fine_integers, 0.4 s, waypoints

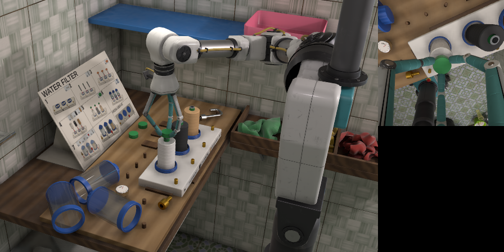R 452 -306 967, -5 -3 -100, -79 -61 5, 29, tips 0 -19 198, 20 12 199, -18 11 199. Base. Camera -25 841 1702, 29 -82 -50, -93 -36 5
45193,-30564,96660,27773,-13705,-452,2927,0,-1897,19802,1995,1182,19882,-1769,1120,19885,0,0,0

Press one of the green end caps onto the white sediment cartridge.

45326,-30503,95703,27490,-13570,-701,1467,0,419,18997,-1493,-822,18294,1503,-757,18387,-2,13,-1
